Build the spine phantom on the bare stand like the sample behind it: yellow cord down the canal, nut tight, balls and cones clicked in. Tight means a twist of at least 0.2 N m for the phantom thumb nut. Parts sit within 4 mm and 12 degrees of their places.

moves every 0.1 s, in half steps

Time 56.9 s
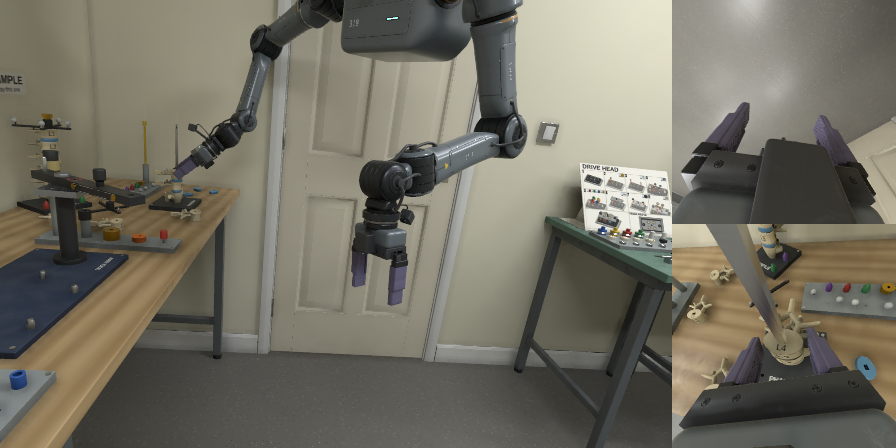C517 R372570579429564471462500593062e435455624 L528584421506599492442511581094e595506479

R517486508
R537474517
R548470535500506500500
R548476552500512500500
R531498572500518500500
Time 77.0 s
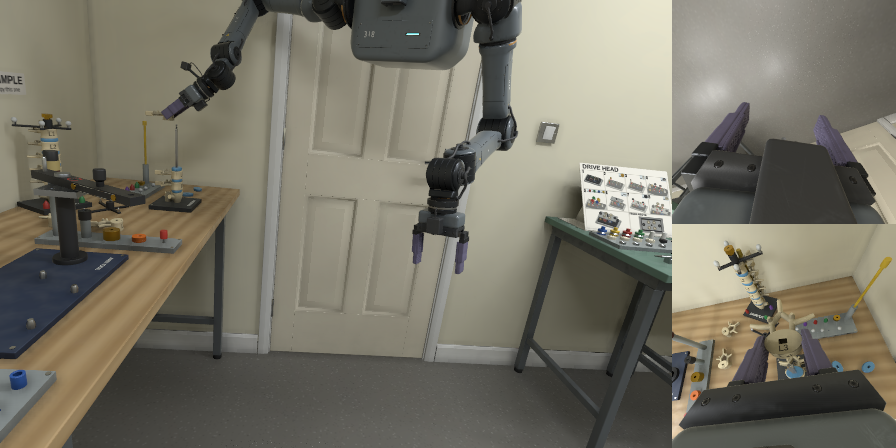C517 R365522579424564494493501600047e421418639 L569584464509599494421511561094e616506538

hold
hold
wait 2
R516500502
R531500504500498500500
R529502504
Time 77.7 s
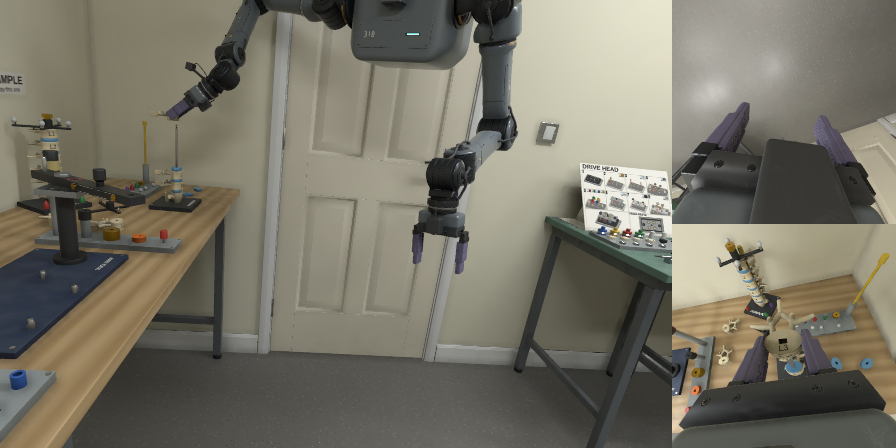C517 R370522579424564493492501600047e421417639 L569584464509599494421511561094e616506538

R521504503
R510506501
R502508500
R500506500
R500502500
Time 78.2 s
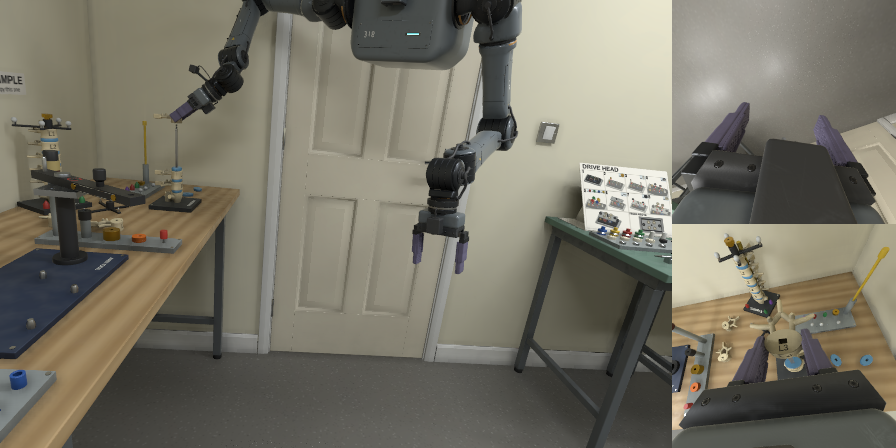C517 R372524579424564493492501600047e421417639 L569584464509599494421511561094e616506538

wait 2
R500502500
R500506500
R500510500
R500512498
hold
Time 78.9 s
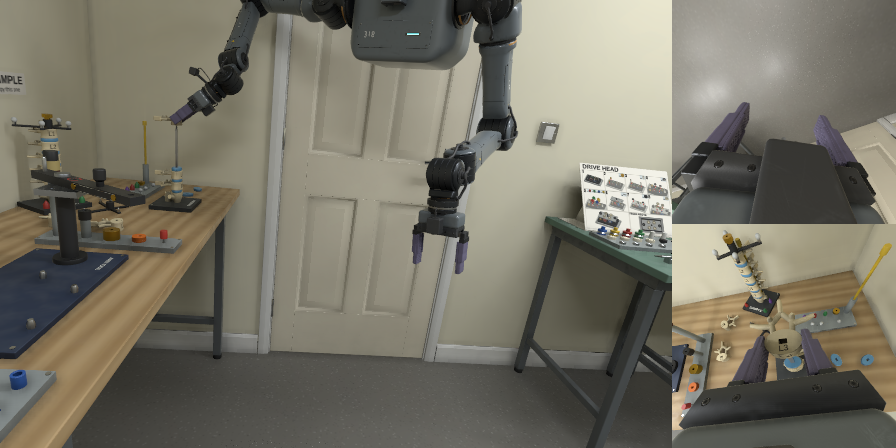C517 R372526579424564493492501600047e420419638 L569584464509599494421511561094e616506538

R500502500
hold
hold
hold
R500512500
R500526500
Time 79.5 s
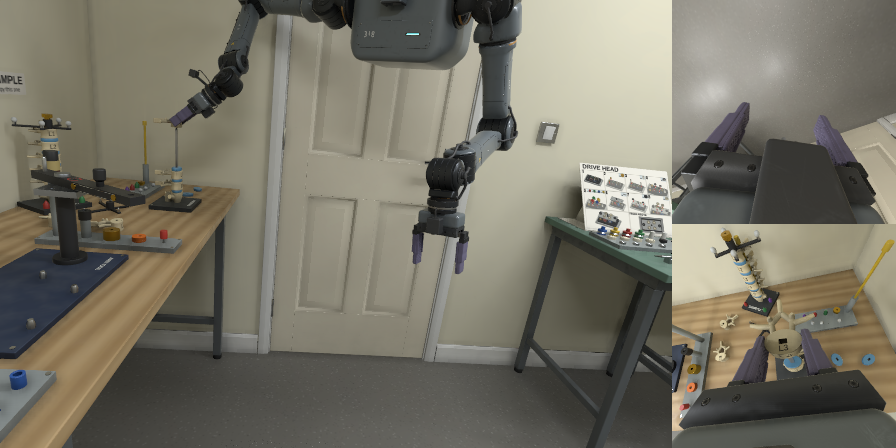C517 R372528579424564493492501600047e420420638 L569584464509599494421511561094e616506538

R500534500
R500540500
R502554500
R500570500
R500582500
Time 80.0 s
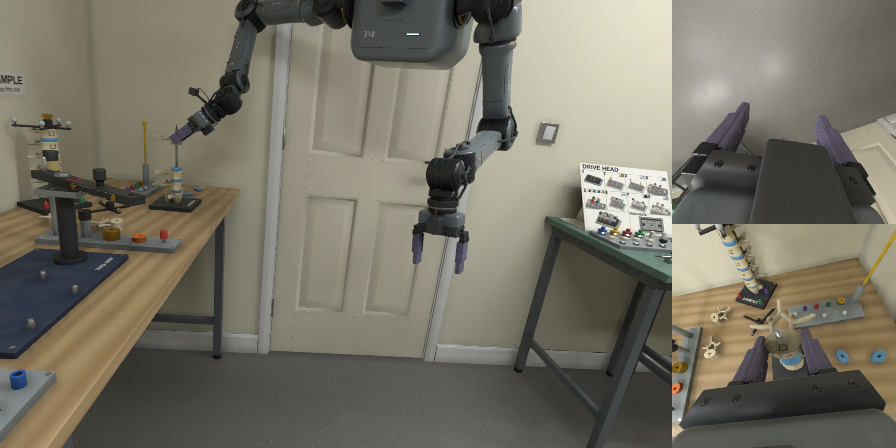C517 R372543579424564493492501600047e418432635 L569584464509599494421511561094e616506538

R500584500
R500570500
R500552500
R500538500
R500526500500500500513
